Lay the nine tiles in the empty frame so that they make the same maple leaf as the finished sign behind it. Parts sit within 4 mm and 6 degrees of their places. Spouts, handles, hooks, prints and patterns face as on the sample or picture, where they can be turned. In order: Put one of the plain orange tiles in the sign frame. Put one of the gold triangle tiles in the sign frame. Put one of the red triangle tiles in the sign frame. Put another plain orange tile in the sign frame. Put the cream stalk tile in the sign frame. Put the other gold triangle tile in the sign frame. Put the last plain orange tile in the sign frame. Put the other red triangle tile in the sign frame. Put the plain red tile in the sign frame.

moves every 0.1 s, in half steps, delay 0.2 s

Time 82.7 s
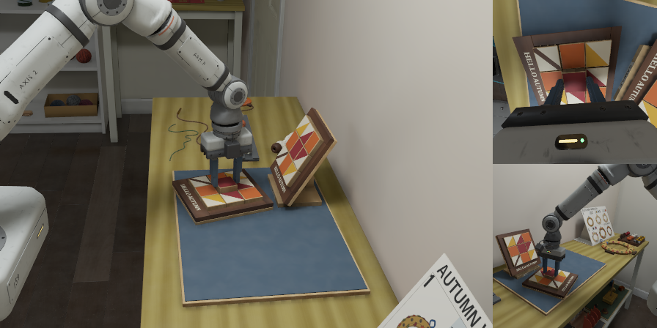C528 R493685561499600499592501539045e437565519

R500508500
R498508499
R498506499
hold
hold
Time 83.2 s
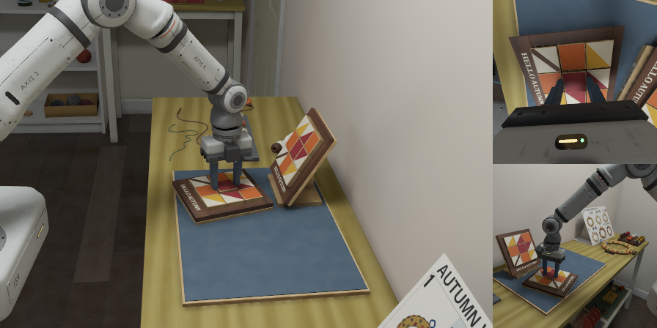C528 R493687561499600499592501539045e437566520

hold
R500498500502500501510
hold
R500500500500500500500
R500500500
R500494500
R501482498498500499500
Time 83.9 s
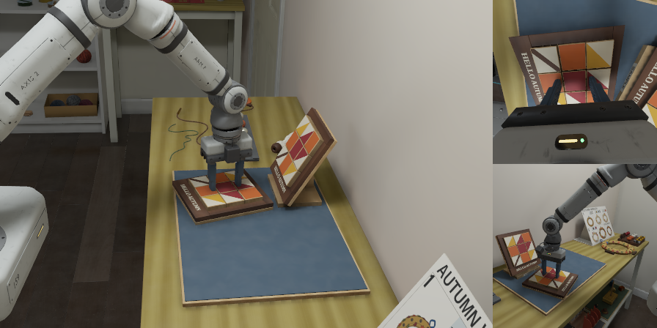C528 R493687561499600500592501539055e438566520

R498462499498500499525
R496440500
R487420500
R470410500
R457414500
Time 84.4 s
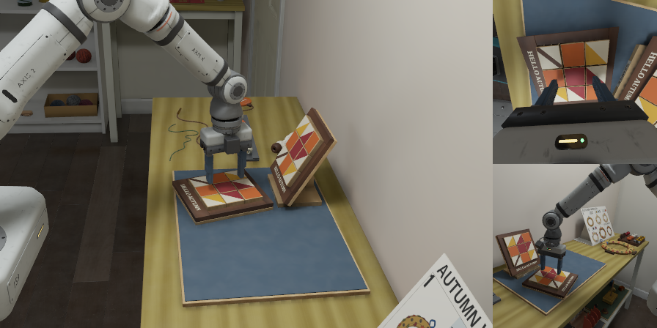C528 R493680561500600499592501539072e435562518

R451428499
R457446500
R470466500
R485482499
hold
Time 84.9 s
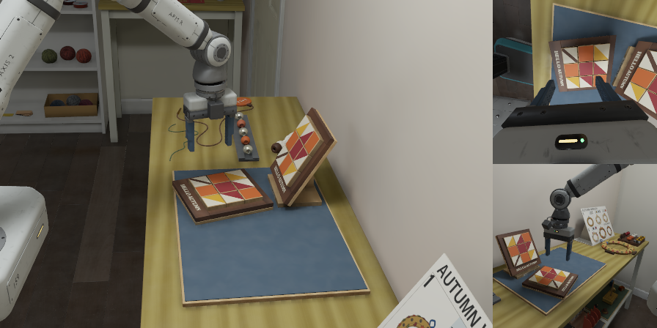C528 R482660561500600499592500539080e422550512

hold
R499500502
hold
hold
hold
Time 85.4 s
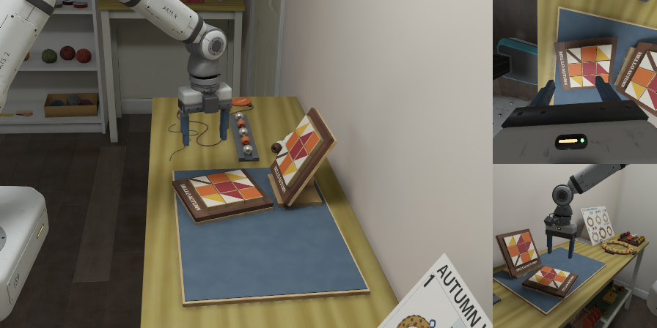C528 R481657561500600499592501539080e421548511

hold
hold
hold
hold
hold
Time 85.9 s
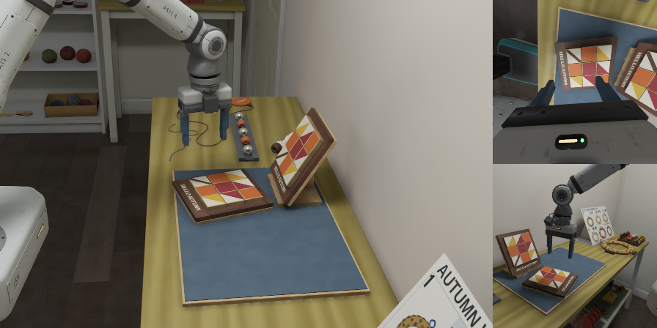C528 R480657561500600499592501539080e421548511

hold
hold
hold
hold
hold
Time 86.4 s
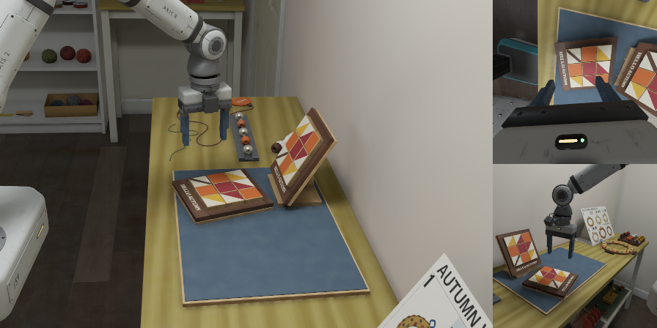C528 R480657561500600499592501539080e421548511

done
